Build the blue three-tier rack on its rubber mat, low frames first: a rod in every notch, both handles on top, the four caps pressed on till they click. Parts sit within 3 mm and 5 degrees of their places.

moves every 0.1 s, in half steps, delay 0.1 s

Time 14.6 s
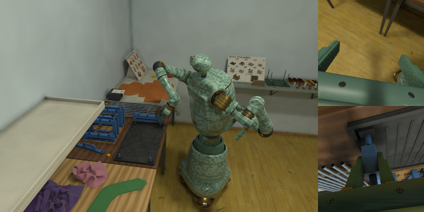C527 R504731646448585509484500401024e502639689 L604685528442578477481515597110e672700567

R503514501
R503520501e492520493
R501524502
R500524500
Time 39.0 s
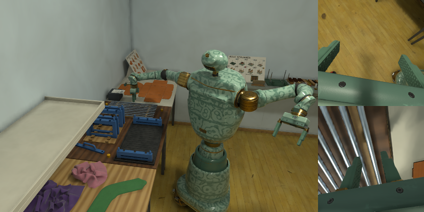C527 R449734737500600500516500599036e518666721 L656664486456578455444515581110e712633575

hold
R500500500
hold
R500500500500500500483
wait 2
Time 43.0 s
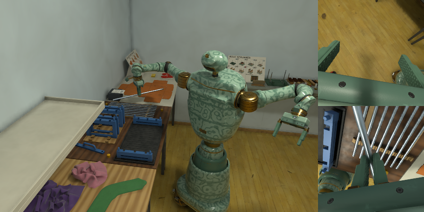C527 R465696684507600499459504591010e521651724 L656664486457578455444516581110e712634575

R530492401494470494500
R529506399494468494500
R529520399495468496500
R528528402494470497500
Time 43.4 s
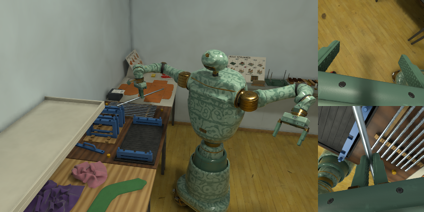C527 R471693663511599498439508579010e510651719 L656664486457578455444515581110e712633575

R530536401494470497500
R529542404493470495500
R528544407493470495500
R528544407494470497500
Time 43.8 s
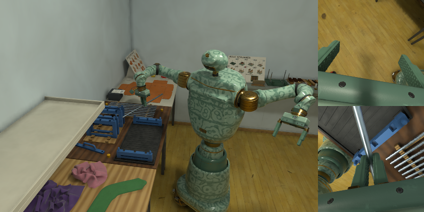C527 R478702640514599498422513561010e494650706 L656664486457578455444516581110e712633575

R527544408492472498500
R528544407492472498500
R528546407492472498500
R527546405491470496500e451506411
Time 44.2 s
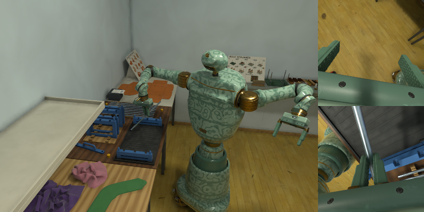C527 R483710622516599498412516545010e485650695 L656664486457578455444516581110e712633575

R526548410493472495500
R524548416492474498500
R520546429493480499500
R516542446495484498500
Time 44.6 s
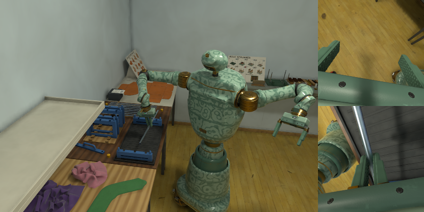C527 R489721603520598497405520525010e476653676 L656664486457578455444515581110e712633575

R511534466496490497500
R505524481497494499500
R501512493
hold
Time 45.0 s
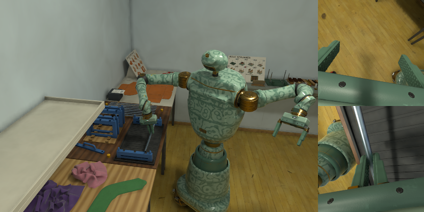C527 R491728595521598496404521516010e473657667 L656664486457578455444515581110e712633575

hold
hold
R501502502
R501506502
R501514502
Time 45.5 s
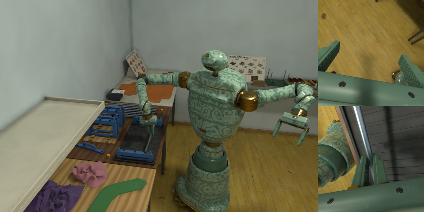C527 R491729595521598496404521516010e473657667 L656664486456578455444515581110e712633575

R501520502
R501518502
R498514501
hold
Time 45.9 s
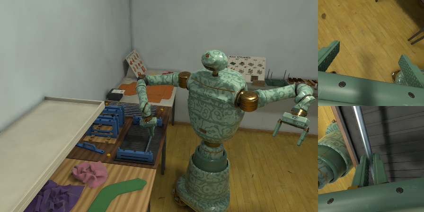C527 R491733595521598496404521516010e474658666 L656664486456578455444515581110e712633575

hold
hold
R501498502500500500510
R501500502500500500509
R500500500
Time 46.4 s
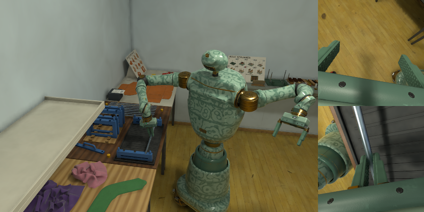C527 R491733595521598496404521516011e474659666 L656664486456578455444515581110e712633575

hold
R500492500
R498480501
R494468510503502501500
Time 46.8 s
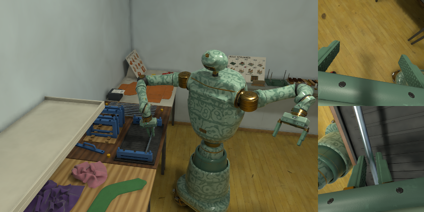C527 R491733595521598496404521516019e474659666 L656664486456578455444515581110e712633575

R489460525503508501500
R481456545503514501500
R475460566505522502500
R471468584506528503500
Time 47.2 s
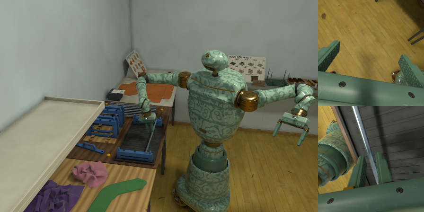C527 R488725600520598496404520521019e475655673 L656664486456578455444515581110e712633575

R470478599507532505500
R468486607509534504500
R466488608508536502500
R466490608508536502500
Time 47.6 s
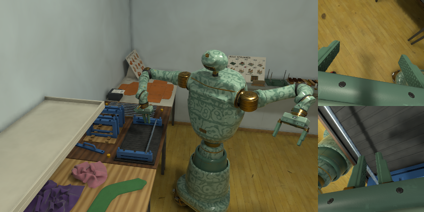C527 R482720620517599497411516543019e483652692 L656664486456578455444515582110e712633575

R468494607507534505500
R467498610507536505500e567498571
R465502611507536505500e568502561
R465508611506536503500e565502551
